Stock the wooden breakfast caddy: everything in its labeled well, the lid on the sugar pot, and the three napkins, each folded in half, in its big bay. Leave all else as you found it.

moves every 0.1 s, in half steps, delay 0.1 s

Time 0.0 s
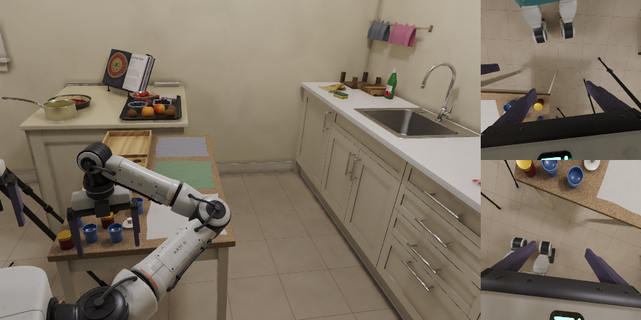C526 R422654423500600500593500536128e488620415 L352636417500600500407500464128e302600370

hold
B500500498
B501500494
B503500488
B505500482
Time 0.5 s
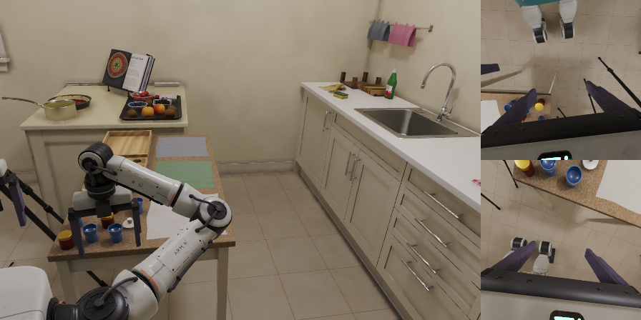C526 R423654423500600500594500535128e489620414 L353636418500600500406500465128e303600371

B506500476
B508500470
R502500500 L502500500 B509500464
B510499458
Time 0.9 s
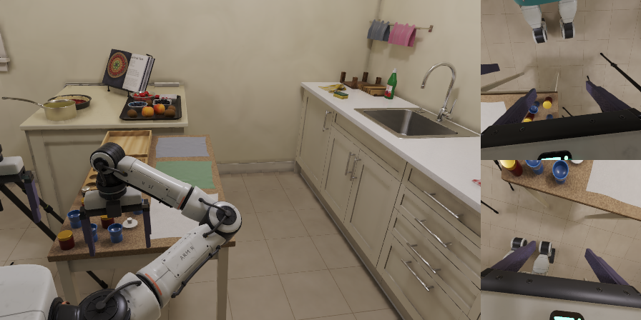C526 R430654423500600500596500527128e495620410 L360636424500600500404500473128e306600380

B511499453
B513499449
R500500500 L500500502 B514500444
B515500439
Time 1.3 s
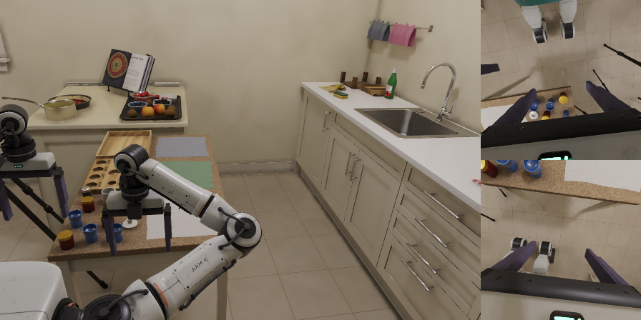C526 R445654422500600500599500512128e506620399 L376636433500600500401500488128e315600397

B516499435
B517498432
B517499429
B518499425
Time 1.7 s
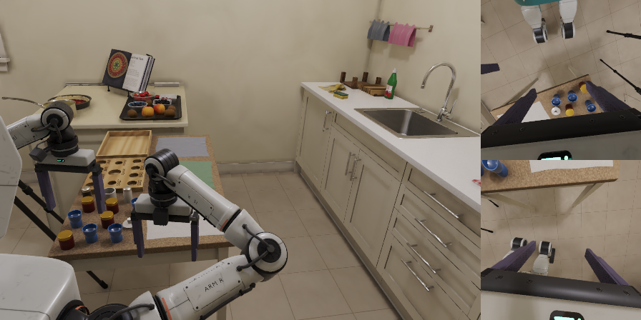C526 R464654417500600500600500492128e519620383 L398636442500600500400500508128e331600418

B519499423
R502500500 L502500500 B519498421
B520498419
B520498417
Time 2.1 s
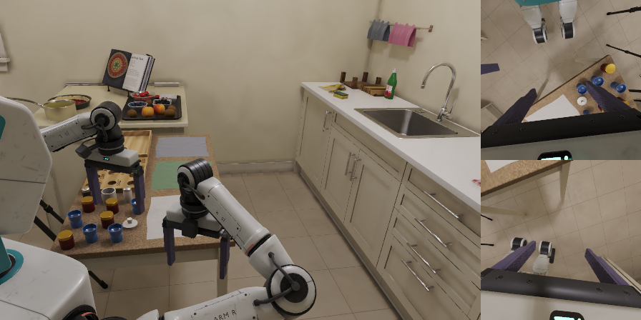C526 R484654406500600500595500468128e529620360 L426636446500600500405500532128e355600439

B520499417
B520499417
B521499417
B521498417
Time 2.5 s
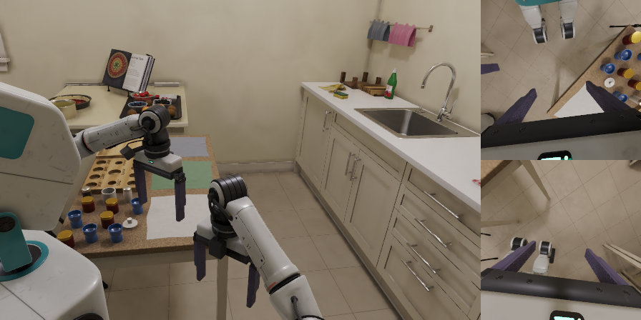C526 R501654389500600500583500445128e533620333 L456636442500600500417500555128e385600454

B520498418
B519498419
B519499421
B519499424
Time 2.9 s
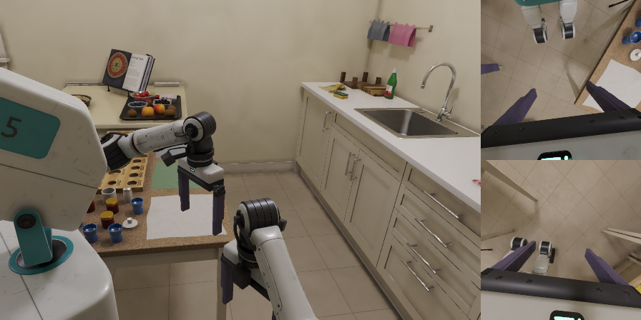C526 R514654368500600500567500426128e531620306 L484636432500600500433500574128e419600461

B518499427
B517499429
B516499433
B515499437
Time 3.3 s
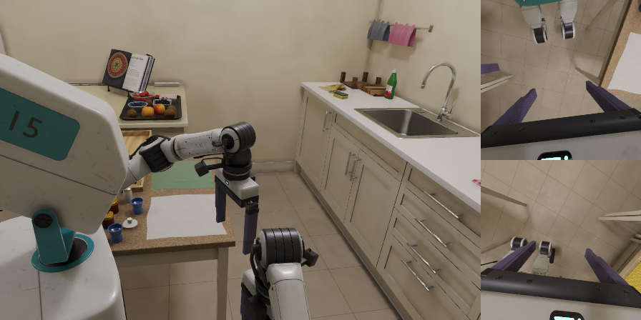C526 R521654348500600500549500413128e523620284 L506636417500600500451500587128e449600460

B515499441
B514499445
B512499450
B510500455
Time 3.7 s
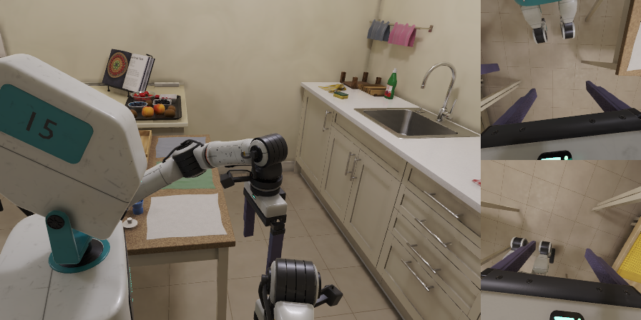C526 R523654332500600500532500405128e513620267 L520636402500600500468500595128e473600454

L498500500 B509500461
R500500502 L498500502 B509500467
B507500472
B506500477
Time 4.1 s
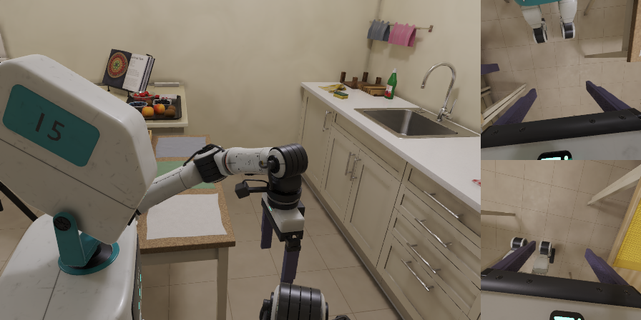C526 R523654321500600500521500402128e505620257 L528636391500600500479500598128e488600448

B504500483
R500500502 L500500502 B502500490
B501500496
B505500499
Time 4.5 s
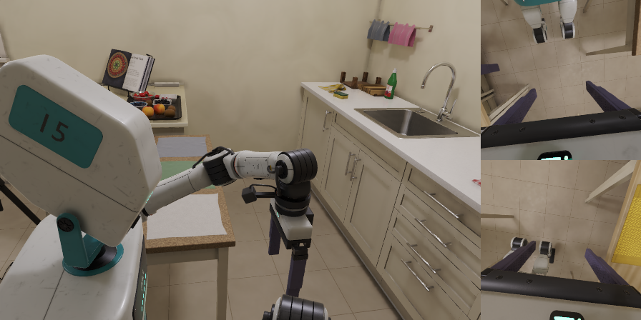C526 R522654317500600500517500401128e501620253 L530636386500600500483500599128e494600444

B513500500
B523500500
B532500500
B541500500
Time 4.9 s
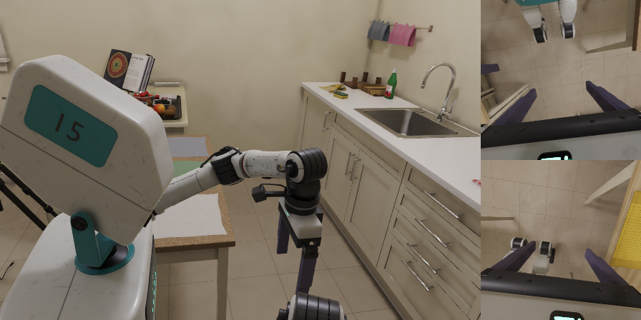C526 R529654318500600500517500401128e506620254 L537636388500600500483500599128e500600445

B548500500
B554500500
B560500500
B564500500
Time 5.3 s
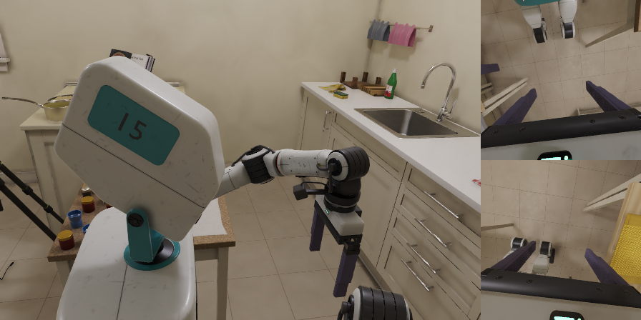C526 R551654322500600500517500401128e527620257 L559636391500600500483500599128e520600449

B566500500
B566500500
B566500500
B564500500
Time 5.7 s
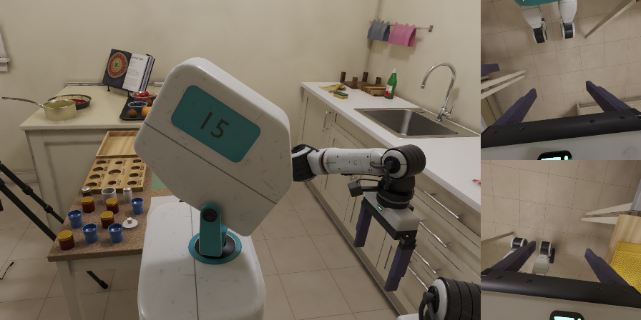C526 R580654327500600500517500401128e555620262 L588636396500600500483500599128e549600454

B561500500
B557500499
B551500499
B543500500
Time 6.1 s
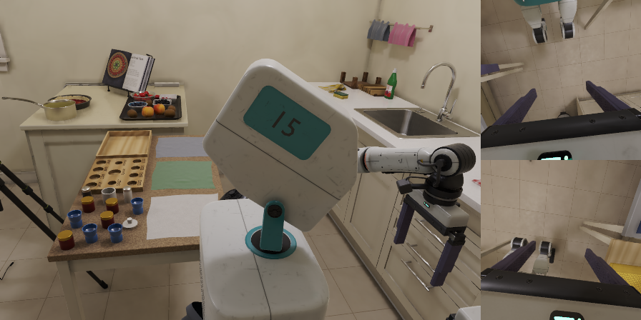C526 R607654331500600500517500401128e582620267 L615636401500600500484500599128e576600458

B535500500
B526500500
B517500500
B508500500
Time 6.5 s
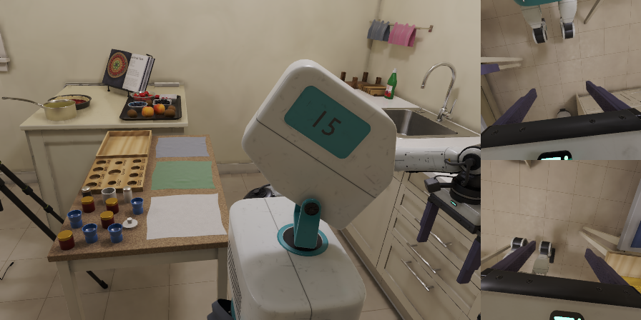C526 R621654333500600500517500401128e598620269 L629636403500600500483500599128e592600461

B503500503
B504500508
B509500515
B515500522
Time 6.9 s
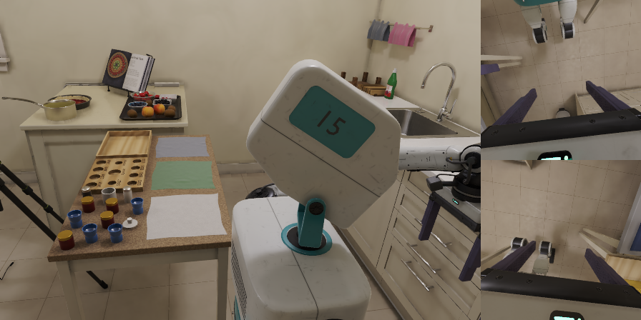C526 R623654335500600500518500402128e602620271 L630636405500600500482500598128e594600462

B519500528
R500500502 B522501534
R500500502 L500500502 B526501540
B530501546
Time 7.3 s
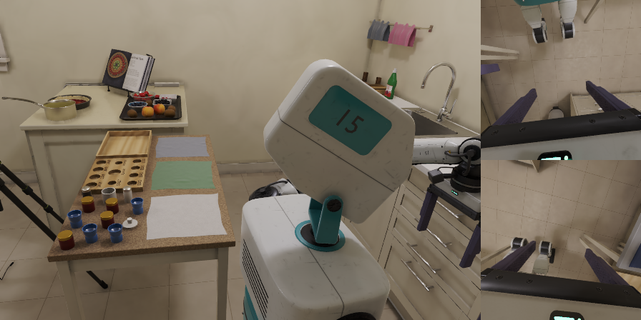C526 R636654347500600500527500404128e619620279 L636636417500600500473500596128e594600469

B533501552
B535502557
R500500502 B538503562
B542503566
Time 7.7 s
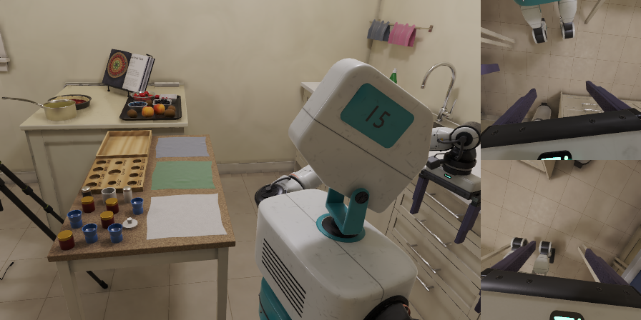C526 R654654370500600500543500410128e647620299 L643636439500600500457500590128e593600483

B544503570
B546503573
L498500500 B548503576
B549503578
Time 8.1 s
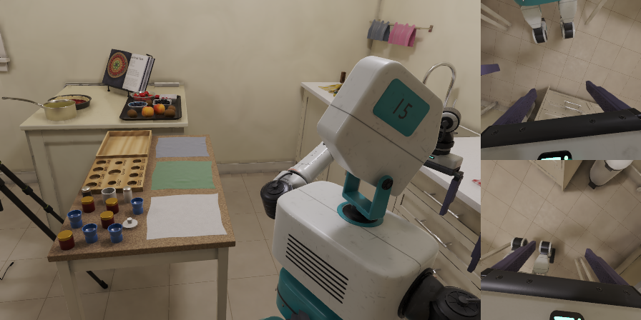C526 R673654405500600500562500421128e680620334 L646636470500600500438500579128e588600501

B550504580
L498500500 B551504582
B552504583
B552504583
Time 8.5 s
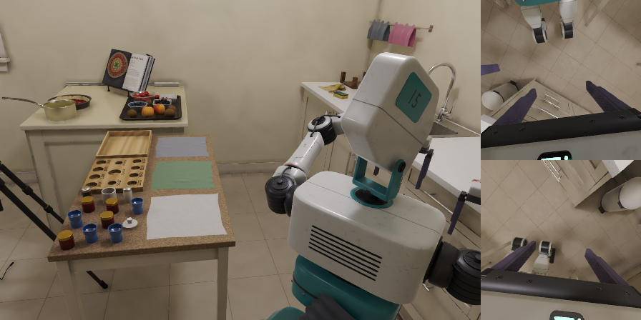C526 R683654448500600500579500439128e708620380 L642636504500600500421500561128e578600520

B552504582
B552504582
B551504581
B549503578
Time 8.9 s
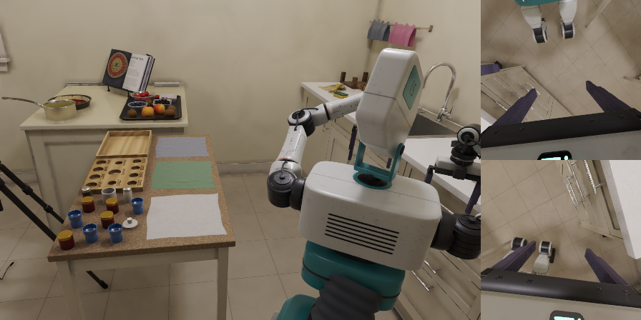C526 R683654494500600500592500461128e724620435 L628636537500600500408500539128e562600537

B547503575
B546503573
B544503570
B541503566
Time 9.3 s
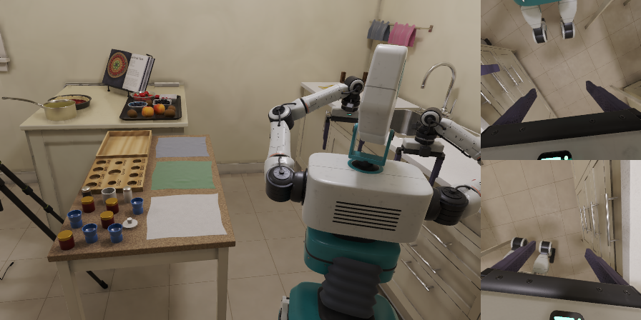C526 R673654534500600500599500483128e727620487 L609636564500600500401500517128e545600548

B538502561
B535502556
B532501551
B529501546
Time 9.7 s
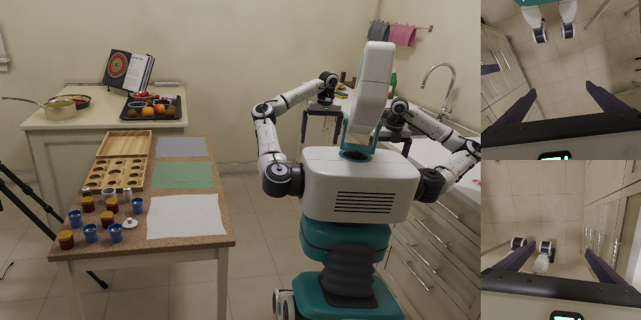C526 R658654563500600500600500502128e719620528 L590636581500600500400500498128e529600553

B526501541
B522501534
B517500528
R502500498 L502498500 B513500521
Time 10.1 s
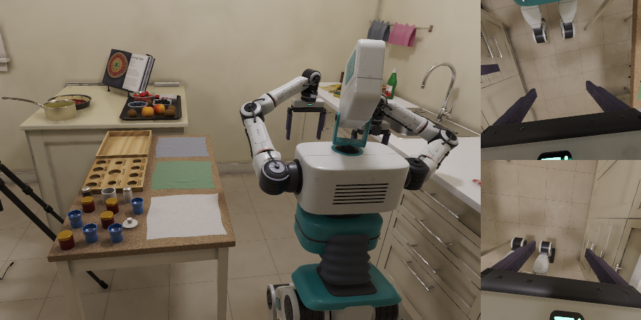C526 R646654580500600500599500514128e710620555 L576636590500600500401500486128e518600556

B509500515
R502500500 L502500500 B505500508
B505500502
B513500500
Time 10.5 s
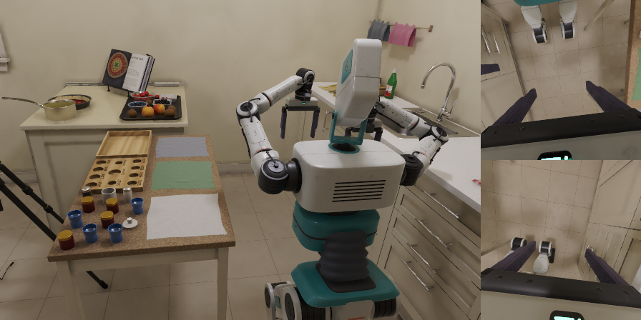C526 R642654585500600500598500518128e706620565 L572636593500600500402500482128e514600556

B528500500
B542500500
B552500500
B556500500
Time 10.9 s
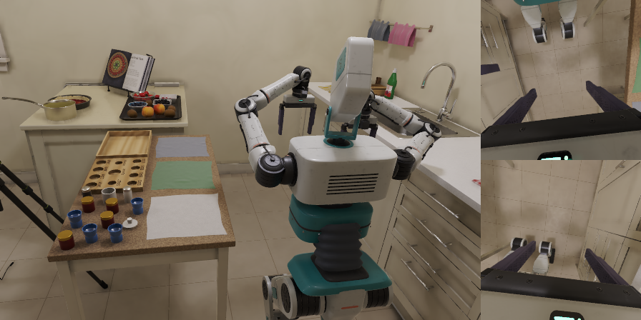C526 R639654599500600500598500517128e704620575 L570636606500600500402500483128e513600567

R500500500 B554500501
B547500501
B536500500
B522500500
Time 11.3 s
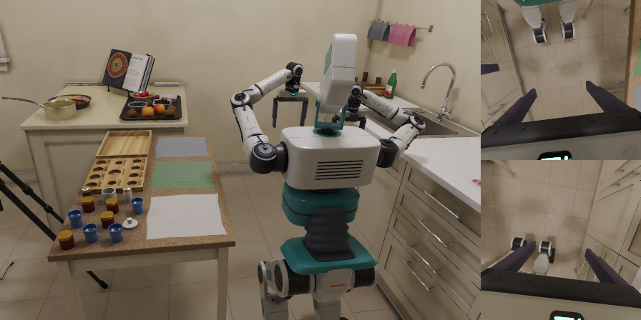C526 R635654622500600500598500518128e700620599 L565636629500600500402500482128e508600590

hold
hold
B500500500
B505500504
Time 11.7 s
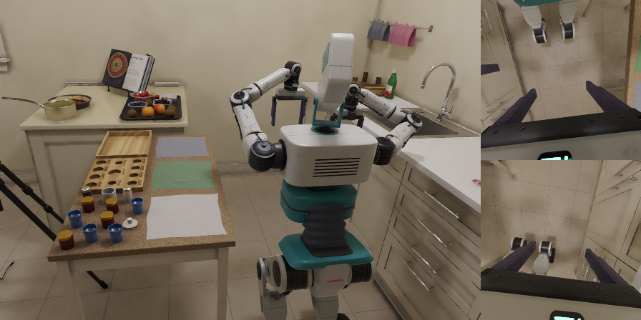C526 R635654624500600500598500518128e699620604 L565636632500600500402500482128e507600595

B511500513
B519500526
B528501538
R496502503 L496502503 B536502548
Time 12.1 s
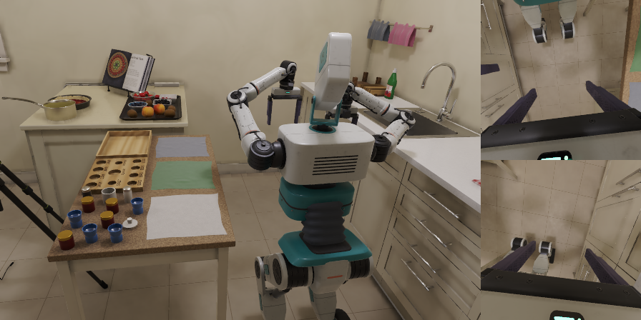C526 R628654633500600500597500523128e695620613 L558636636500600500403500477128e504600596

B543502557
B548503564
B551503570
B553504574
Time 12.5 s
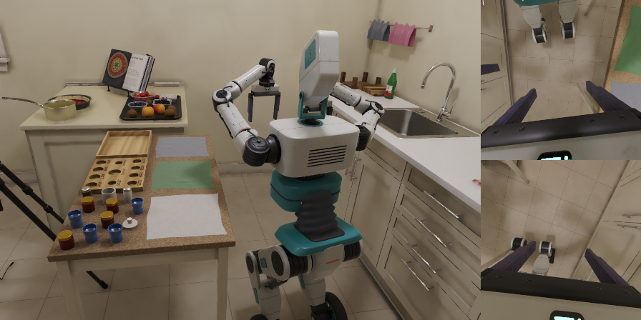C526 R602654657500600500591500540128e673620647 L533636648500600500409500460128e488600598

L498500498 B554504575
R498500500 B554504574
B552503572
B549503568
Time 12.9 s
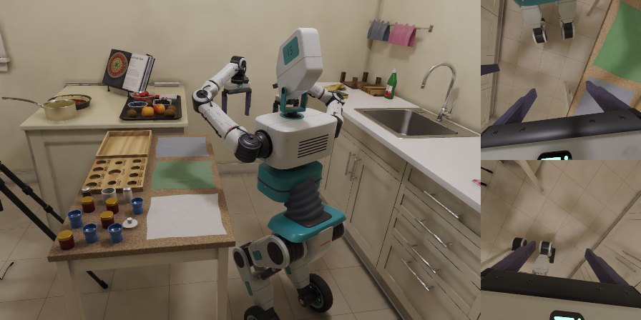C526 R564654680500600500580500560128e636620686 L499636654500600500420500440128e466600596

B544503561
B538502553
R502498500 L502498500 B531501543
B524501532
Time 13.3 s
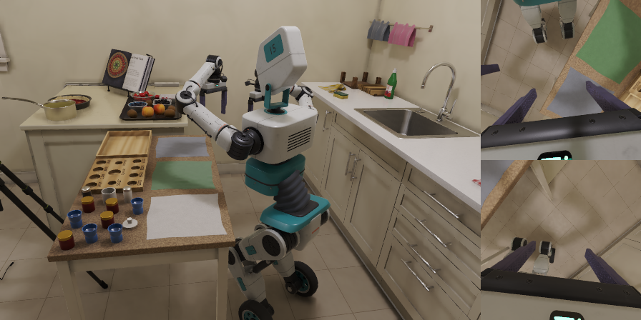C526 R532654691501600500568500574128e598620711 L472636654500600500432500426128e450600591

B515500521
R502500500 L502500500 B506500509
R506500499 L504500501
hold
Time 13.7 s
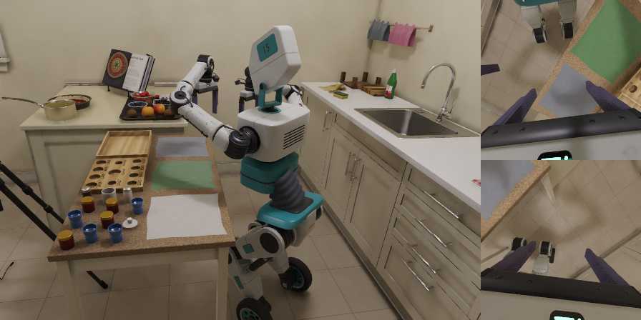C526 R522654693501600500564500577128e584620719 L464636653500600500436500423128e444600588

R500500500
hold
hold
L498500498500496500500
L493500495500492502500e498488488
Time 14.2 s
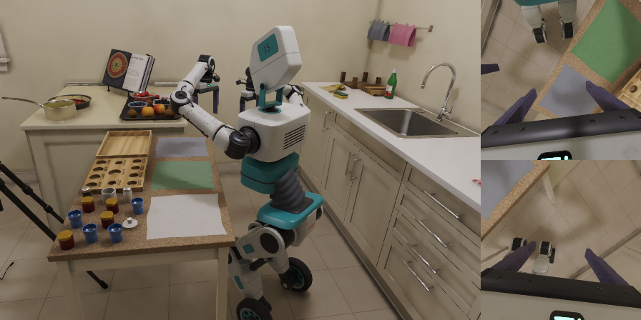C526 R523654693500600500564500577128e585620719 L465636653500600500436500423128e444600588

L488502492500484502500e498478478
L486502488500476502495e498476474
L481502487503472504500e495476470
L479502485503468504493e496472466
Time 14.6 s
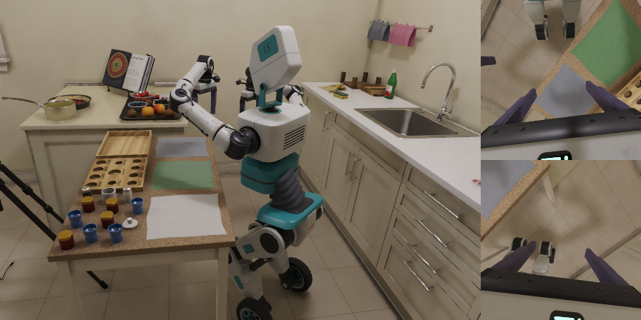C526 R523654693500600500564500577128e585620719 L462636652499600500446499416128e444596585

L478502481503466504500e498472466
L477502482503466504490e500474467
L477502484503466504500e499482474
L477502484503466504500
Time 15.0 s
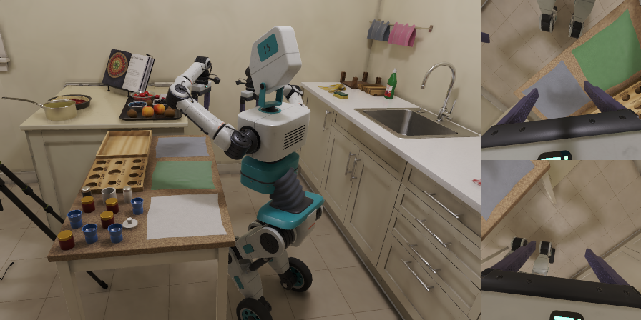C526 R523654693500600500564500577128e585620719 L458637648495600502469500405118e443590577

L479502483503466504500
L479502483503466504496
L477502484505466503500
L477504484505468503500
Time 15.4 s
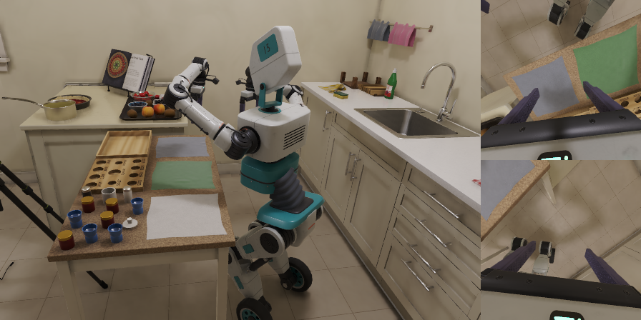C526 R523654693500600500564500577128e585620719 L453637644492600502495502400114e442589572

L477504484505468503500
L477502484505466503496
L479502483505466503500
L479502483505468503497
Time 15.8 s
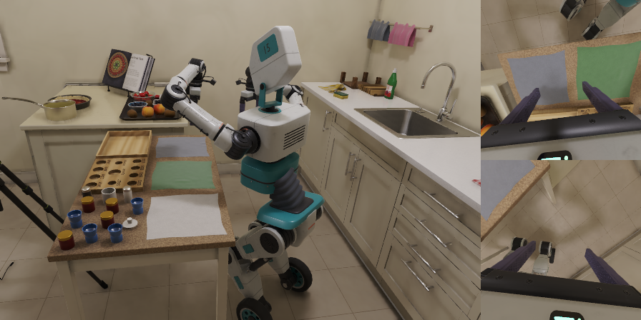C526 R523654693500600500564500577128e585620719 L447638641489599503521506402110e441589567

L477502484505466503500
L477502484505466503500
L479504483507468503500e500492476
L479504483507468503496
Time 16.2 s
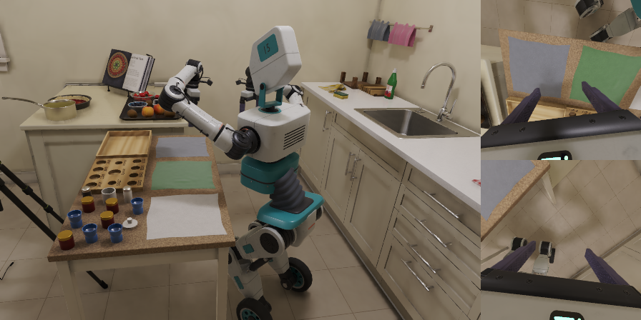C526 R523654693500600500564500577128e585620719 L443639637485599504545510412107e440589563

L477502484507466503500
L477502484507466503500
L479502483507468503500
L479502483507468503495
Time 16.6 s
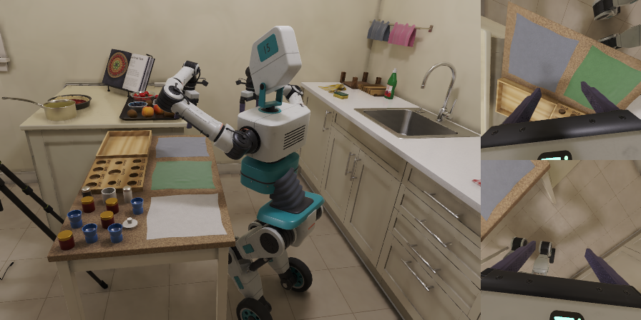C526 R523654693500600500564500577128e585620719 L438639634482598505566516427103e439588557

L477502484509466503500
L477502484509466503500
L479502483509468503500
L479504483509468503496
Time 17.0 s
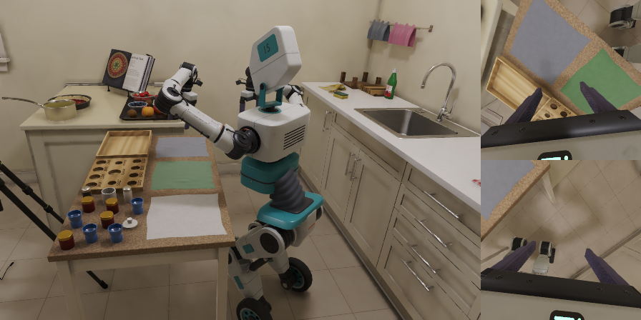C526 R523654693500600500564500577128e585620719 L433640630479598506582521447098e439588553

L477504484509468503500
L477502484509466503497
L479502483509466503500
L477502484511468502500e502496477
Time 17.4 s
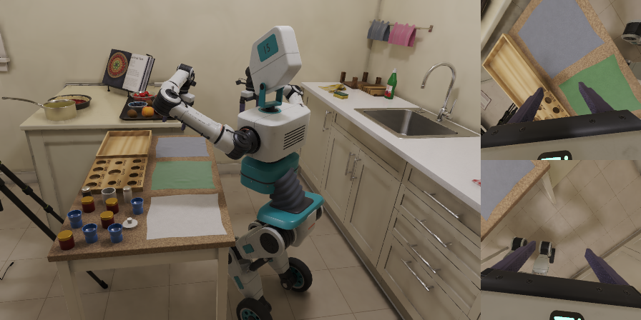C526 R523654693500600500564500577128e585620719 L428641626475597507592526472091e438589548

L477502484511468502500
L479502483511468502496
L479502483511468502500
L477502484511468502497
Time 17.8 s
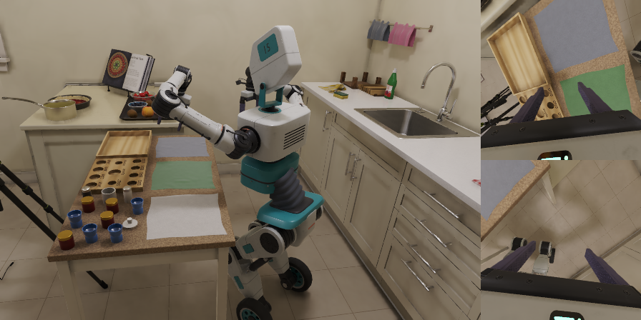C526 R523654693500600500564500577128e585620719 L423641623472596508596528498087e438589543

L477502484510468500500
L479504483510468500500
L479502483513468502500
L479502483513468502496
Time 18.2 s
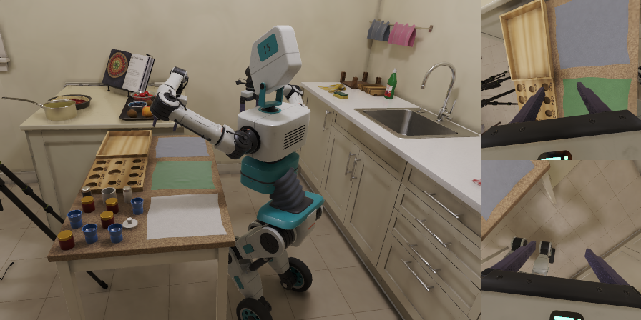C526 R523654693500600500564500577128e585620719 L418642619469595508593528524084e438590539

L477502482513468502500
L477502484513468502500
L479502483513470502500
L477502484513470502495e503502483
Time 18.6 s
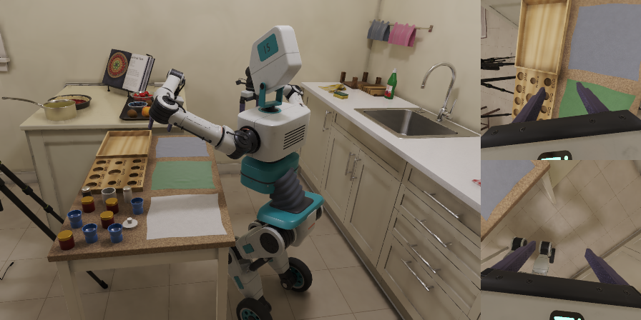C526 R523654693500600500564500577128e585620719 L413642615466593510583526549080e438592535

L477502484512468500500e503502483
L479502483512468500500e501504484
L479504483514468502500e501506482
L477502484514470502496
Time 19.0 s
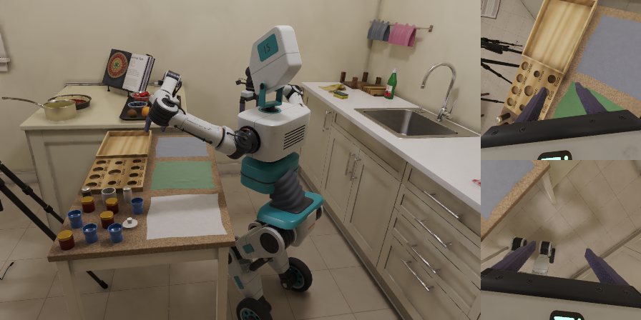C526 R523654693500600500564500577128e585620719 L408643612463592510569520570075e438593531

L477502484514470502500
L477502484514468502497
L479502483514470502500
L479502483514470502500
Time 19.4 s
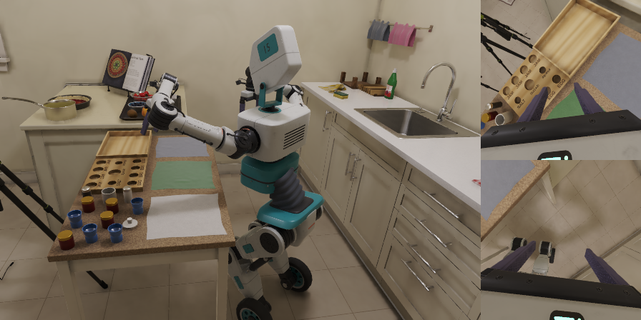C526 R523654693500600500564500577128e585620719 L403643608460591511550512586068e438595527

L481502485514472500500
L484502489512478500500
L488502492508484501500
L493500495504490499503
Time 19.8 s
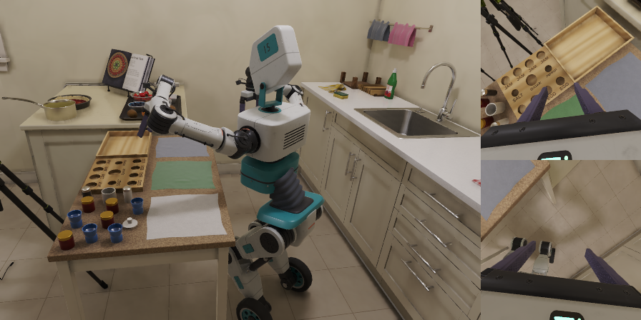C526 R523654693500600500564500577128e585620719 L398644605457589512531502595068e438597523

L495500497
hold
L500500500
L500500500500500502496
